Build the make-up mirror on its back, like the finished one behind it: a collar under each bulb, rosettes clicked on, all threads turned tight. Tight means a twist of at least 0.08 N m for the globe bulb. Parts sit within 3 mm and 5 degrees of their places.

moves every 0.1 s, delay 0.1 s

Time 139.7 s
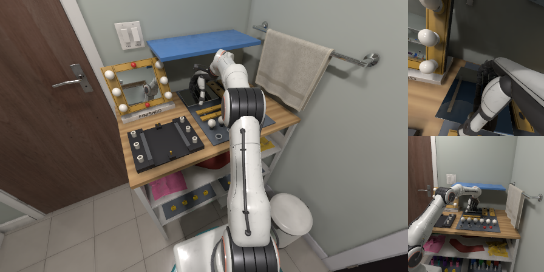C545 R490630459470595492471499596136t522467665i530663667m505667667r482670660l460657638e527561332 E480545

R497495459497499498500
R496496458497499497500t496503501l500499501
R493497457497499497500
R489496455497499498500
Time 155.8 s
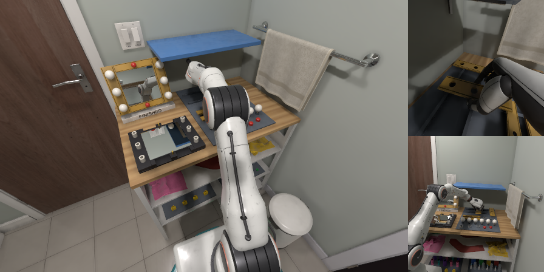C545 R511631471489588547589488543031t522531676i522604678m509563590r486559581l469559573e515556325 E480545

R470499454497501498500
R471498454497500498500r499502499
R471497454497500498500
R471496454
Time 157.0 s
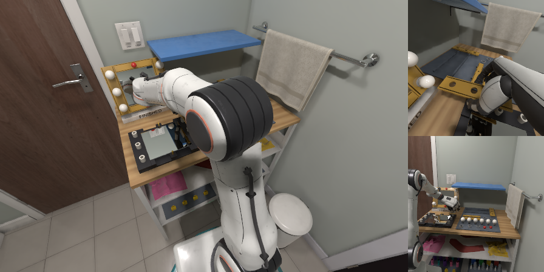C545 R473623413491590544590489543032t522531676i522604678m509564589r485561579l469559572e511537290 E480545

R472495454500499503500
R472495454500499503500
R472496454500499503500
R471498454500499504500
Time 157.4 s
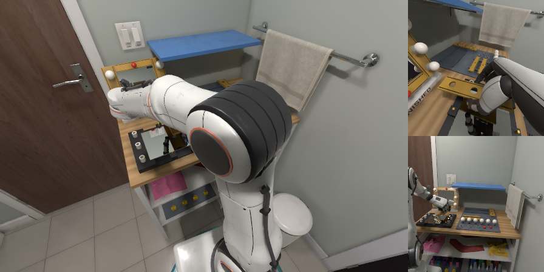C545 R460621393487588545590491544032t522531676i522604678m509564589r485561579l469559572e514534281 E480545

R472499454501498504500
R473500454501498504500
R475503458501498504500
R478506464501499504500
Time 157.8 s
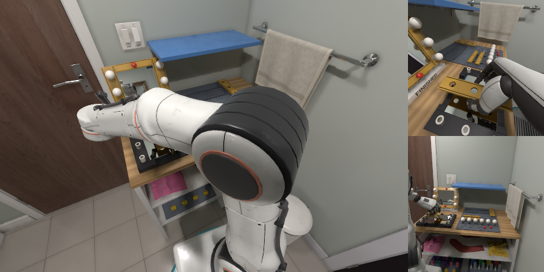C545 R449620376482586548589494545032t522531676i522604678m509564589r485561579l469559572e515533276 E480545

R484510472500499503500
R489511481
R494510488499499501500
R497507494
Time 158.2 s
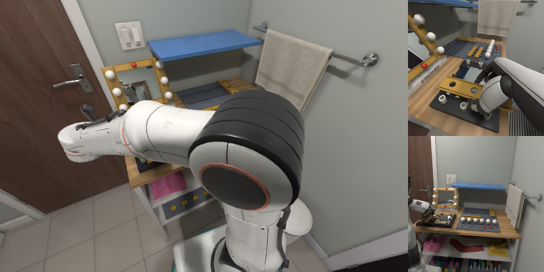C545 R443625365479585549589496546032t522531676i522604678m509564589r485561579l469559572e515533274 E480545

R499503497
R500501499
hold
hold
hold
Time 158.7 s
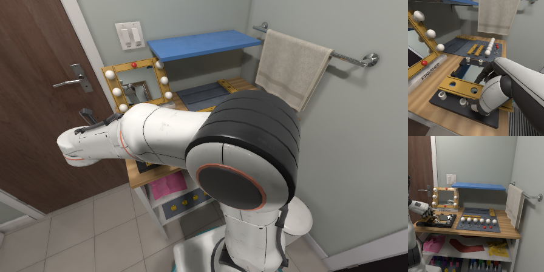C545 R442626364478585548589497546032t522531676i522604678m509564589r485561579l469559572e514534274 E480545

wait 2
R494500501500500502500
R487500502499500504500
R484501503498501504500
R486502504497501505500
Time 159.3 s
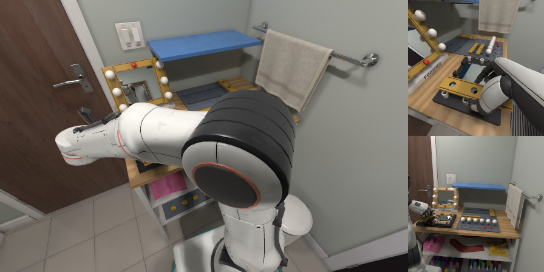C545 R438627365475584547589500546032t522531676i522604678m509564589r485561579l469559572e511534275 E480545

R488503503497500506500
R492502502498500506500
R496502501498500505500
R499502500498500504500
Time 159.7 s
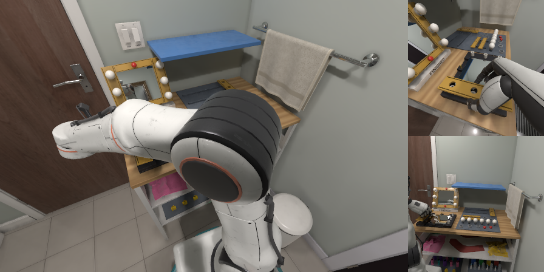C545 R432628366470584545589508545032t522531676i522604678m509564589r485561579l469559572e510535276 E480545

R501503500
R501504500
hold
R500500499
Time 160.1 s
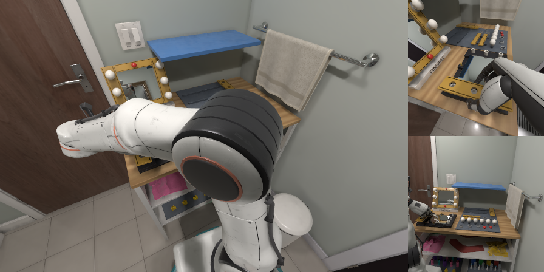C545 R432630366467584543589512545032t522531676i522604678m509564589r485561579l469559572e510535276 E480545

R500499499
R499499499500500499500
R500500499502500497500t503525495
R500501499503500494500
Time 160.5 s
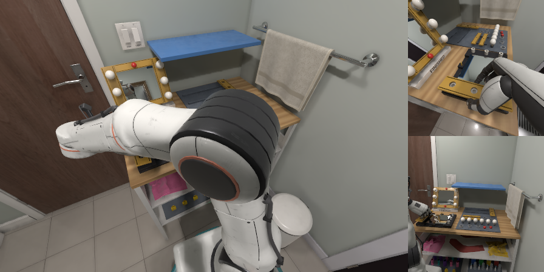C545 R431630366468584544589511545031t522531676i522604678m509564589r485561579l469559572e508535277 E480545

R499502499504500493500
R499503499504500493500t503524495i502476495
R500505500t503523495i502477495
R501505500501500498500t503522495i502478495
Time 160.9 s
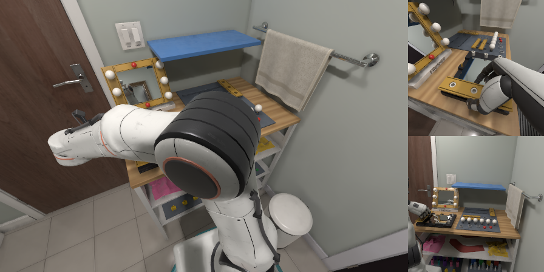C545 R431632366476584548589499545032t522531677i522604678m509564589r485561579l469559572e504537278 E480545

R501503499t503521496i502479496
Rt502520496i502480496
R501499500
Rt502519496i502480496
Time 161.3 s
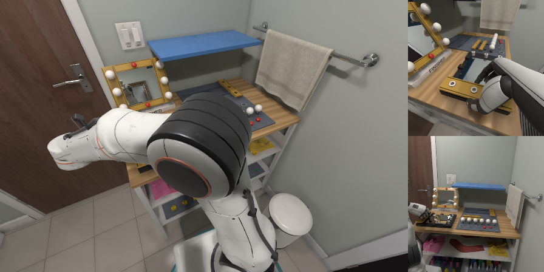C545 R431633366477584549589498545032t522531677i521604678m509564589r485561579l469559572e503537278 E480545

Ri502481496
hold
Rt501509499i501490499
Rt500499500i500499500
Ri500501500
Rt500499500i500501500
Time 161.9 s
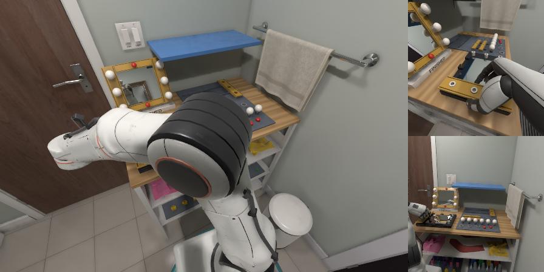C545 R431633366477584548589498545033t522530677i521605678m509564589r485561579l469559572e503537278 E480545

Rt500499500i500502500
Rt500498500i500502500
Rt500496500i500501500m500499503r500499502l500499502
Rt500497500i500499500m500499508r500498506l501498505
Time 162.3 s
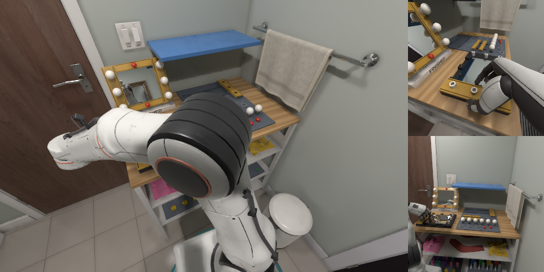C545 R431633366477584549589498545036t522528677i521608678m509564589r485561579l469559572e503537278 E480545

R501496500t500496500i500502500m500499508r501495507l502496506
R501491500m500500509r500498508l501498507
R501486502m500499507r500500505
R502484506500500501500m500499506r500501505l500500505
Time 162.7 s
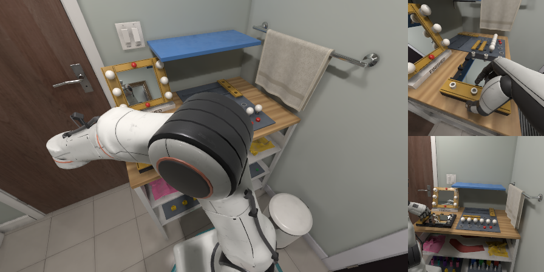C545 R431631366477584549589498545041t522524677i521609678m509563599r486557587l470556579e503537278 E480545

R504484511r500500503l501500502
R508485516499500500500m500500502r500500503l501500502
R514487523499500499500r500499502l501500502
R519490529500500498500
